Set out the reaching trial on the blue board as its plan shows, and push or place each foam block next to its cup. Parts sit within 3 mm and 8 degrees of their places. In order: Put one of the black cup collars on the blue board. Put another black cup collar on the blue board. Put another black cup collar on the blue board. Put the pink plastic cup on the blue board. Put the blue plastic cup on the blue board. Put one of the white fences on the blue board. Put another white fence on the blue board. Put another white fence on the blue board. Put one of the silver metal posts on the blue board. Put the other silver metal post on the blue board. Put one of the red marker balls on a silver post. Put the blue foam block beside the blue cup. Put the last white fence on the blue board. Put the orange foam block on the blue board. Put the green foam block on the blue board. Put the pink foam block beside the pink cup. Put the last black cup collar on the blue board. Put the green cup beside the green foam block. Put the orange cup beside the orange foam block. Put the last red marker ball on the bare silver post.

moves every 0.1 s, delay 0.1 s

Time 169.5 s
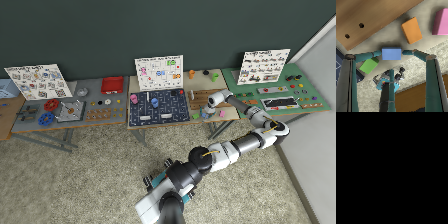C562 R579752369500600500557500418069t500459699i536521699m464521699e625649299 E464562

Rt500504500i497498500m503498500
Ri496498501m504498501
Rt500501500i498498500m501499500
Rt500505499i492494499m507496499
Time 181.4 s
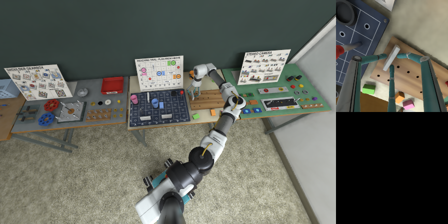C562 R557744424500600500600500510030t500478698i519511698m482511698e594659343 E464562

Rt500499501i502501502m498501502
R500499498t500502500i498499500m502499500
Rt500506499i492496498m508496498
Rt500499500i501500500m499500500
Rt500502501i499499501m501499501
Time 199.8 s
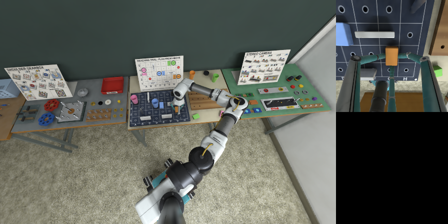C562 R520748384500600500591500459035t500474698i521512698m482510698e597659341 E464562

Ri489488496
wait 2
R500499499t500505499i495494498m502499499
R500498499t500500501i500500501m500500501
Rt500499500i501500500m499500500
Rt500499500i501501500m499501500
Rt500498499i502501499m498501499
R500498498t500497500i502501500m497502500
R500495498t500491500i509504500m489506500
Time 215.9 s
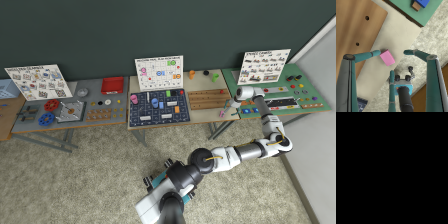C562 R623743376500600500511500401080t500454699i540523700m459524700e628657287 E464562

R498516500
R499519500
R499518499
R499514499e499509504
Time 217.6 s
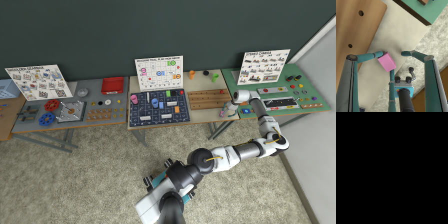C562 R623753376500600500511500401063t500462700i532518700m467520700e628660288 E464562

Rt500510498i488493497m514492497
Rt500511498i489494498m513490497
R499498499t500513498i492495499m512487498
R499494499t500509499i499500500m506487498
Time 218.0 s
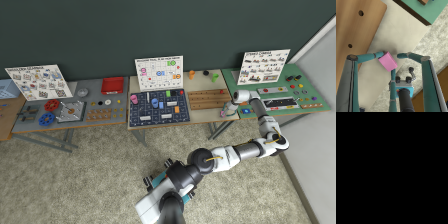C562 R623753376500600500511500401050t500464699i520511697m472521699e628660288 E464562

R499488499t500507499i504502501m504489499
R499476499t500505500i506504502m502490499
R499465499t500504500i506504502m502492499
R499451499t500503500i505503501m502494499e501492497
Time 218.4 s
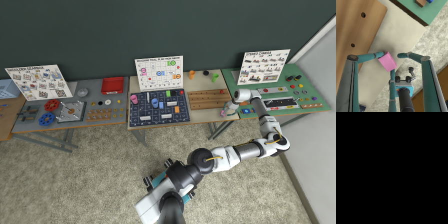C562 R623749376500600500510500401054t500463700i523513698m469520700e628659288 E464562

R499440499m503495499e500494500
R499431499t500503499i503501500m503496499
R496429499i502501500
R483434500500503500500t500505499i499500500m505494499
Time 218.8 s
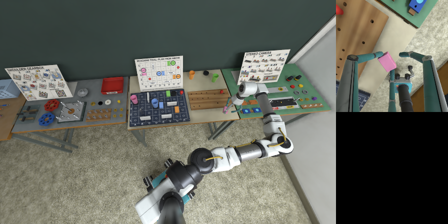C562 R623730376500600500510500401058t500463699i528516699m468520700e629656286 E464562

R468445501500506500500t500508499i494497499m510492498e497492515
R450464502499509500500t500512498i489494498m515489497e496497518
R437480504499510500500t500511498i492495498m513489497e494500525
R428492505499511500500t500508499i499499500m507489498e493501527
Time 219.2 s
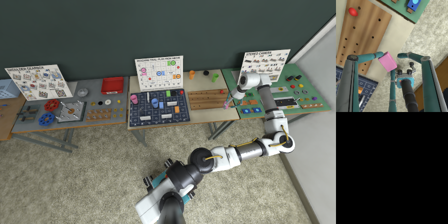C562 R613713377500600501504501400050t500464699i520512697m471521700e628653288 E464562

R425497505500511500500t500505499i505503501m503489498e491502531
R424498505500511500500t500504500i507504502m502491499
R424499504500511501500t500503500i506503501m502493499
R424499504500511501500i504502501m503495500
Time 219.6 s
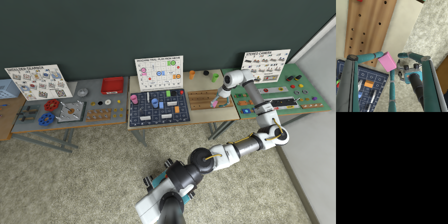C562 R589712379501600500492500400055t500463700i524514699m468519700e626653297 E464562

R424499504500511501500t500503499i503502500
R424499504500511501500m503496499
R424499504500512501500
R424499504500512501500t500507499i496498499m508493498
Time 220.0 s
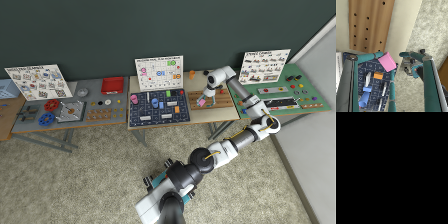C562 R565712381500600500480500402059t500463699i528516699m468519700e621652310 E464562

R424498504500512500500t500511498i490494498m513490497
R424498504500511500500t500513498i489494498m515488497
R425499503500511501500t500510499i495497499m512488497
R425499503500511501500t500507499i502501500m507488498
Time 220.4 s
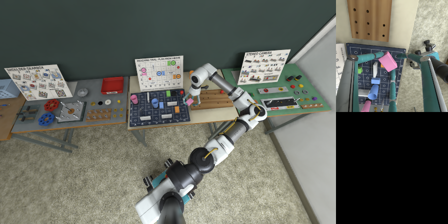C562 R541712383501600500467500406049t500465699i518511697m471521699e611652326 E464562

R425498503500511501500t500505499i506503501m504489498e454500546
R425498504500511501500t500504500i507504502m502491499e450498544
R424498504500512501500t500504500i506503502m502493500
R425498504501512500500t500503500i504502501m503495500
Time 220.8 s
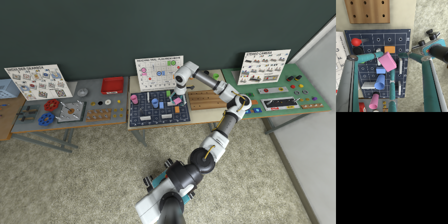C562 R517712384500600500455500410055t500463700i524514698m468519700e597652341 E464562

R425498503501511500500i503502500m503496499
R425499503501511500500
R425499503500511501500m503496499
R425499504500511501500t500505499i497498500m507494499
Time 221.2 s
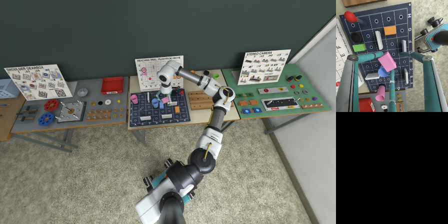C562 R494712386500600500444500417059t500463700i528516699m467519700e578652353 E464562

R425499504500511501500t500508499i493496499m511492498
R425499504501512500500m511491498
R424498503501512500500t500507499i498499499m507491498
R425498503501512500500t500505499i502501500m504492498
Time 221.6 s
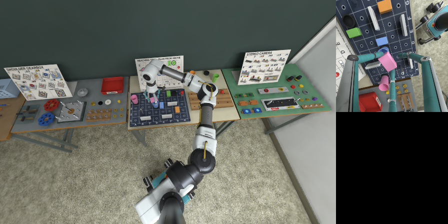C562 R470712388500600499434500425052t500464700i522513698m470520700e556652361 E464562

R425498503501511501500t500504499i504502501m503493499
R425499503501511501500t500503499i504503501m502494499
R426502503501511501500i504502501
R433513503501511501500t500503500m502496500
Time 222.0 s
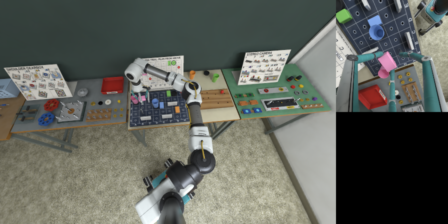C562 R446712390500600499425500434057t500463699i526515699m468520700e533651363 E464562

R444527502501510501500t500506500i498499500m507493499
R463544501t500509499i493496499m511491498
R481555500
R494557500t500506499i499499499m507491498
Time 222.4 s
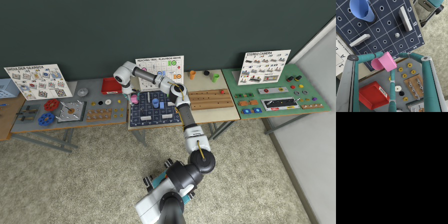C562 R429721391500600499419500442053t500464700i523513699m469520700e514653361 E464562

R499554499t500505499i503502500m504492499
R501545499t500504499i505503501m502493499
R500537498t500503499i504503501m502494499
R500526498i503502500m502495499
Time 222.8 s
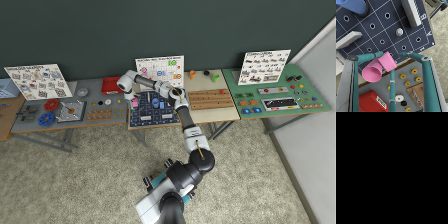C562 R429739391500600500419499442056t500463699i525515699m468520700e513662360 E464562

R500517498t500503500i502501500m503496499
R500509499t500505500i498499500m507493499
Rt500510498i492495498m512490497
Ri492495498m513490497
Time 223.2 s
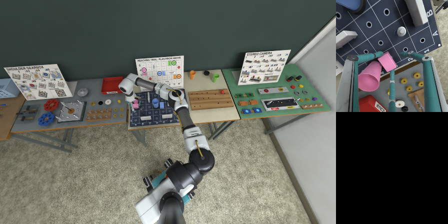C562 R428745391499600500419499442057t500463700i526515699m468519700e512666360 E464562

Rt500508499i497498500m509491498
R500498498t500505500i503502501m505490499
Rt500504500i505503501m503491499
R500499498500501499500t500503500i506503501m502494500
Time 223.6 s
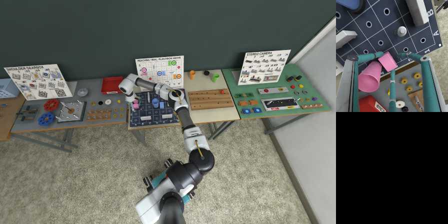C562 R428745391499600500419499442053t500463700i522513698m469520700e512666360 E464562

R500501497500502499500i505503501m502495499
R500503497500503499500t500503499m502496499
R500505497i502501500
R500504497i499500500m504495499
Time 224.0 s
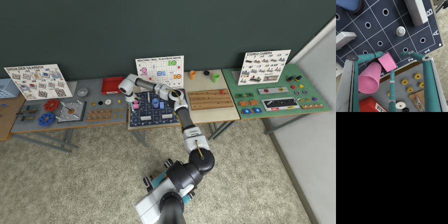C562 R429746391500600500417500444059t500463700i528516699m467520700e512666359 E464562

R500503498t500507499i495497499m509492498
R500501498t500511498i490494498m515489497
Ri491495498m514489497
Rt500509499i498499500m509490498
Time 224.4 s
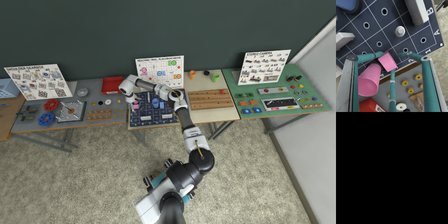C562 R428747391500600500417500444051t500464699i521512698m470521699e512667359 E464562

Rt500506500i504502501m504490499
Rt500505500i506503501m502491499
Rt500504499i506503501m502492499
Rt500503499i503502500m502495499
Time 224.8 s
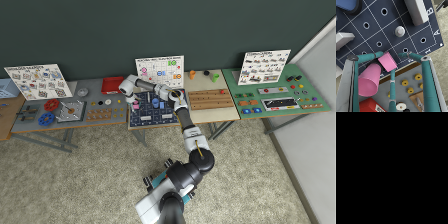C562 R428747391500600500417500444054t500463700i524513698m469520700e512667359 E464562

Rt500501500i499499500m502499500
R500498499t500500501i497498499m501501500
Rt500499500i498499500m500501500
Rt500498500i500501500m499501500
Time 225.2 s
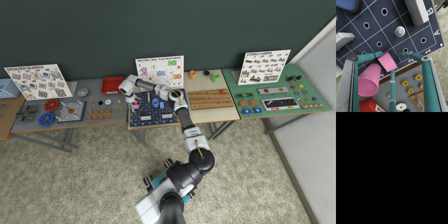C562 R429747391500600500417500444055t500462700i523513698m469521700e512667359 E464562

Rt500497500i502501500m498501500
R500497498t500495500i507504500m495502500
R500495498t500491500i515508501m491503500
R500491498t500494500i513508501m494501500
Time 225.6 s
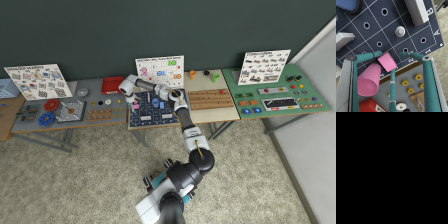C562 R429747391500600500417500444065t500458700i528516698m465523700e512667359 E464562

R500483499t500498500i509505501
R500473499
R500462499
R500456498
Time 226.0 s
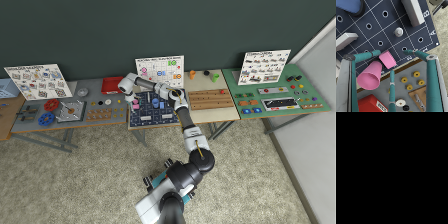C562 R429742391500600500417500444079t500453700i540523699m460524700e512665360 E464562

R500454498
R500456498
R499462499e498480500
R500469498
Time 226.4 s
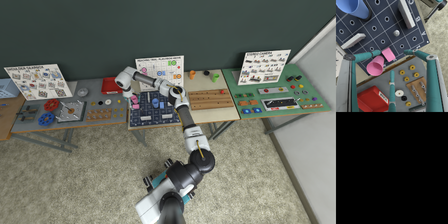C562 R429728391500600500417500444079t500454700i540523699m460524700e513658360 E464562

R500477498
R500484498
R500490499
hold
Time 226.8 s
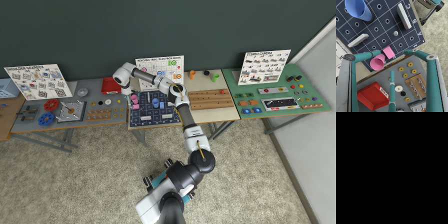C562 R429720391500600500417500444079t500454700i540523699m460524700e513653360 E464562

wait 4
R500499498
R501499497
hold
hold
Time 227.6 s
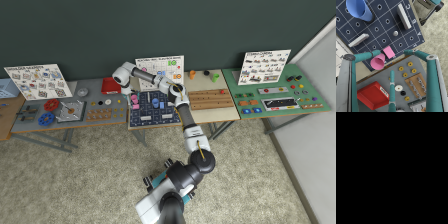C562 R429720391500600500417500444079t500454700i540523699m460524700e512653360 E464562

hold
hold
B500498500
B500491500
B500480500
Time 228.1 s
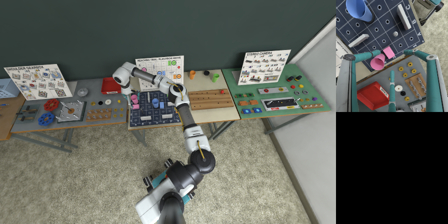C562 R429720390500600500417500444079t500454700i540523699m460524700e513653361 E464562

B501468500
B501457500
B501449500
B500442499
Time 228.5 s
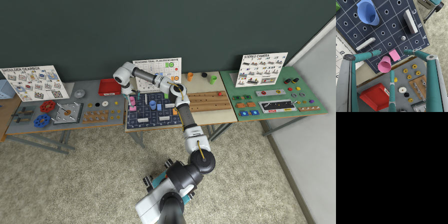C562 R431720392501600500417501444079t500454700i540523699m460524700e517653363 E464562

B501437499
B501432499
B501430500
B501430500
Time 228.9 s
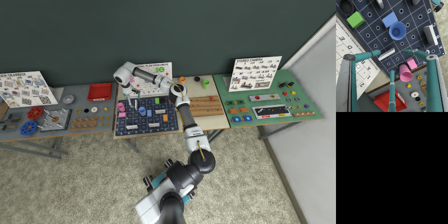C562 R430720392500600500417500444079t500454700i540523699m460524700e515653362 E464562

B501431499
B501434499
B501438499
B501445499
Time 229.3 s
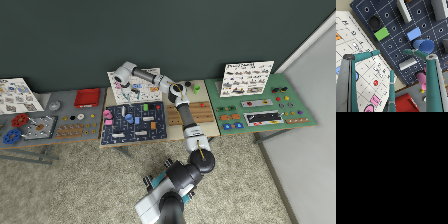C562 R429720391500600500417500444079t500454700i540523699m460524700e513653360 E464562

B500453500
B500462500
B500472500
B501483500
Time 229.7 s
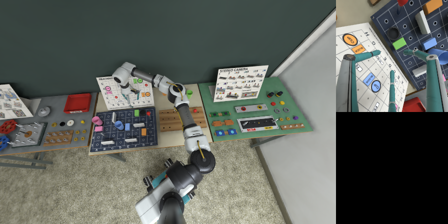C562 R427720389500600500417500444079t500454700i540523699m460524700e510653359 E464562

hold
hold
hold
hold
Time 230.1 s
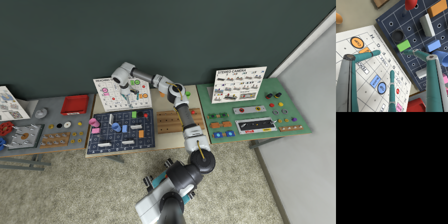C562 R427720389500600500417500444079t500454700i540523699m460524700e510652358 E464562

hold
hold
hold
hold
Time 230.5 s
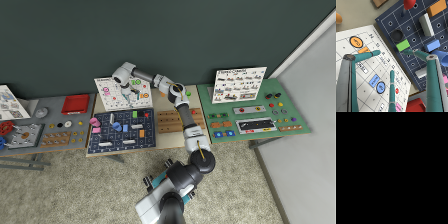C562 R429720390500600500417500444079t500454700i540523699m460524700e513653360 E464562

hold
hold
R504499499t500504500i497498500m503497500
R510500500500499500500t500504499i495497499m505496499
R520501502500497500500t500502500i498499500m501499500
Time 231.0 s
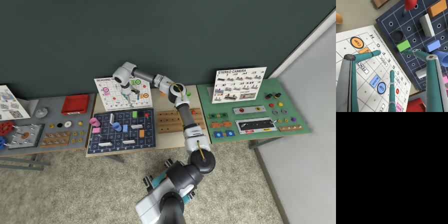C562 R429720390500600500417500444075t500456700i538522699m462522700e513653360 E464562

R529502504500496500500t500503500i497498500m503498500
R541503507500494500500t500501500i501501500m499500500
R551505509500493500500
R559506513500492500500t500499500i501501500m499501500
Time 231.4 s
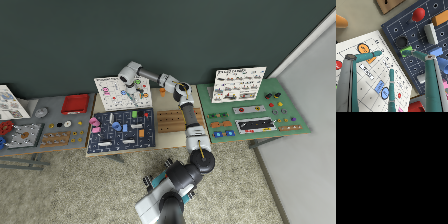C562 R439721392500600500420500440070t500459699i536521699m464520699e521653362 E464562

R564507515500491500500
R566507518500491500500
R566507521500490500500
R565507523500490499500
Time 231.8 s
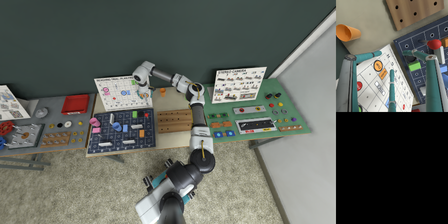C562 R459724398500600500426500433072t500458699i537521699m463521699e539655363 E464562

R564507525500490499500
R563507527500491499500
R562507530500491500500
R561507533500491500500
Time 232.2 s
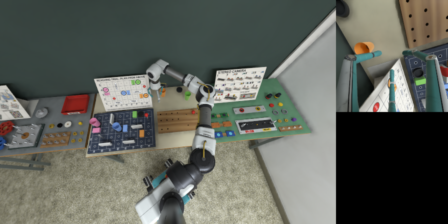C562 R480726406500600500434500425072t500458699i537521699m463521699e555656361 E464562

R559507534500491500500
R558507536500491500500
R557507538500491500500
R556507540501490500500
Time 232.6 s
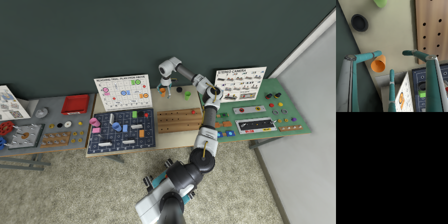C562 R498729418499600500442499419072t500458699i537521699m463521699e565657358 E464562

R554506542501490499500
R551506542501491499500
R546507541501492499500
R540509536501493500500
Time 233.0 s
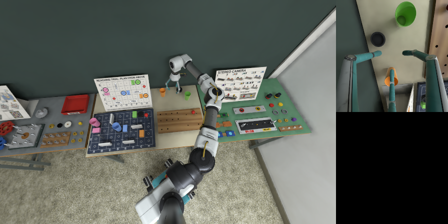C562 R516732432500600499451499413072t500458699i537521699m463521699e567658358 E464562

R533512531501493500500
R524515522501494500500
R515517514
R507516507501497499500
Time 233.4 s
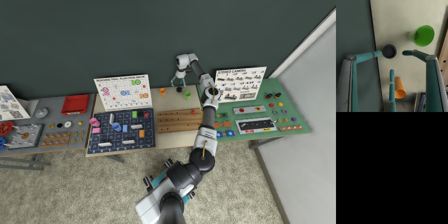C562 R526736441499600499458499409072t500458699i537521699m463521699e562659359 E464562

R504512502
R501507499
hold
Rt500499500
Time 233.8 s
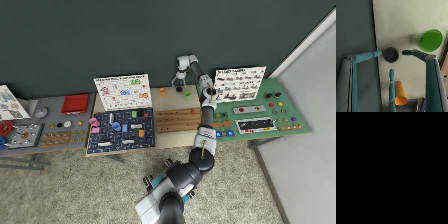C562 R528741443500600500459500409071t500458699i537521699m463521699e561661359 E464562

hold
hold
R499501498
R499505499t500499500
R499511499
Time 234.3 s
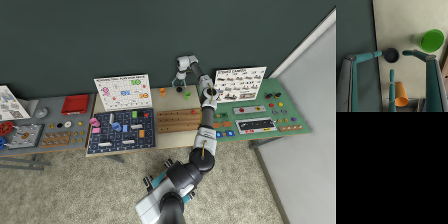C562 R527741443500600501459501409072t500458699i537521699m463521699e561661359 E464562

R500517499
R500519499
R500519499t500498500
R500515499
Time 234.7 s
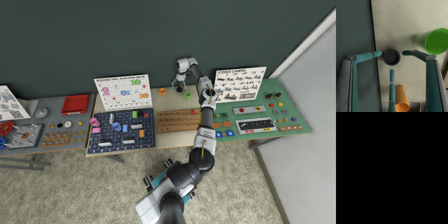C562 R527746444500600501459501409072t500458700i537521699m463521699e560663360 E464562

R500510499
R500506499
hold
hold
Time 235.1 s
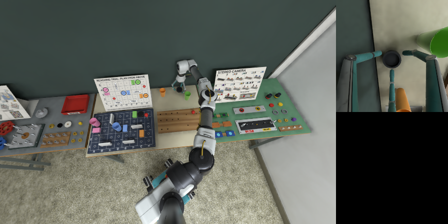C562 R527750444500600501459501409072t500458700i537521699m463521699e560665360 E464562

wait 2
Rt500505500i496498500m504498500
hold
Rt500505500i496498500m504498500
R500498497499500500500t500505500i496498500m504497500
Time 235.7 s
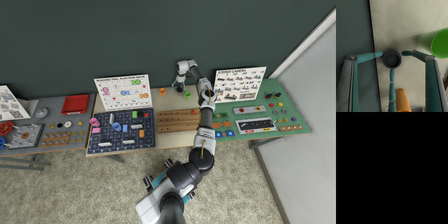C562 R528750444500600501459501409065t500462700i534520699m466520699e559666359 E464562

Rt500505500i496497500m504497500
Rt500505500i496497500m504497500
Rt500505500i496498500m504498500
Rt500501500i499500500m501500500
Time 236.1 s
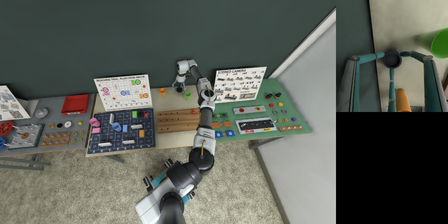C562 R527750443500600500459500409055t500467700i530517699m470517699e559666359 E464562

R499498498t500507498i492495498m509495498
Rt500513496i484490495m517490495
Rt500517495i478487493m522487493
Ri479487494
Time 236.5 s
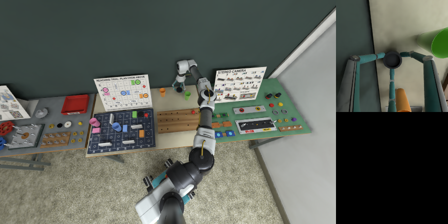C562 R527750443500600500459500409051t500470699i528517699m471517699e559666359 E464562

R500495498m521487494
R500490498
R500481498
R500470497
